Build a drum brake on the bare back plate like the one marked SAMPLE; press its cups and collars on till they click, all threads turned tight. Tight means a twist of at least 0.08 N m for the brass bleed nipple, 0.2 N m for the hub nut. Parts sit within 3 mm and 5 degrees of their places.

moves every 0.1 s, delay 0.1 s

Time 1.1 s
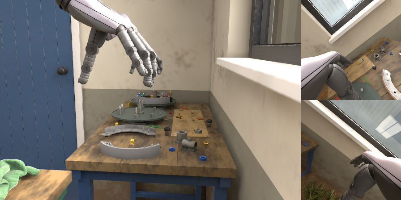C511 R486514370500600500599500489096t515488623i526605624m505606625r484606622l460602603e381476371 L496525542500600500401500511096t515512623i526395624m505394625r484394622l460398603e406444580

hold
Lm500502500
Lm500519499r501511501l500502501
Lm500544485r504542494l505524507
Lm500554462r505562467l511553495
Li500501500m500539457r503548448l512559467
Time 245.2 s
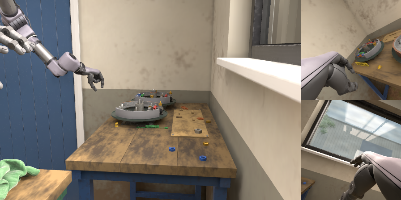C511 R431510389572567519569432476096t515488623i526605624m505606625r484606622l460602603e301506398 L431554618524594525442534426014t515474625i522433626m505456574r489460566l473462559e338471592

L522513506481482487500
L529516506481482487500
L534520506480481487500
L537522506480481487500
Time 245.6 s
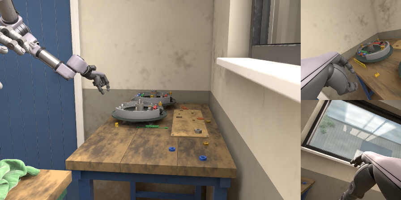C511 R431510389572567519569432476096t515488623i526605624m505606625r484606622l460602603e301506398 L441559620535593508465521409014t515474625i522433626m505456574r489460566l473462559e341482586

L535524505481482488500
L533524505481482488500
L526521504481482488500
L518518504482483488500
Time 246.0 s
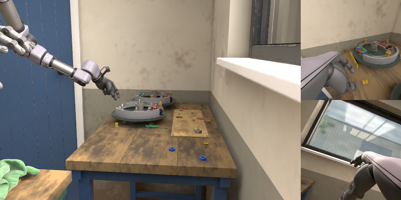C511 R431510389572567519569432476096t515488623i526605624m505606625r484606622l460602603e301506398 L456568622551586494492497400014t515474625i522433626m505456574r489460566l473462559e355497575

L509511502489489493500
L503505501496495497500
hold
hold
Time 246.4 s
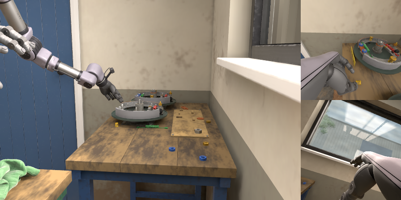C511 R431510389572567519569432476096t515488623i526605624m505606625r484606622l460602603e301506398 L460572622560580490504484401014t515474625i522433626m505456574r489460566l473462559e362501570

L508519502501505501500t500499500i500501500
L516537502501509501500
L517537498500507500500
L511524498500503500500
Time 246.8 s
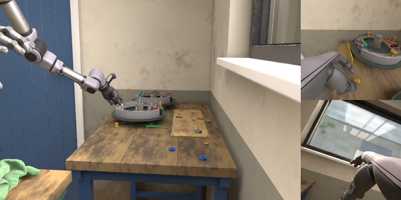C511 R431510389572567519569432476096t515488623i526605624m505606625r484606622l460602603e301506398 L464581622558580486497485401013t515473625i522434626m505456574r489460566l473462559e370504566

L504512500
L502504500
hold
hold
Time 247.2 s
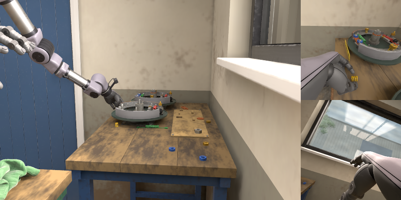C511 R431510389572567519569432476096t515488623i526605624m505606625r484606622l460602603e301506398 L465585623558580485496485401012t515473625i522436625m505456574r489460566l473462559e380505561

Lt500497499i500501500
Lt500494499i499504500
hold
Lt500496500i499504500
Lt500497500i499505500
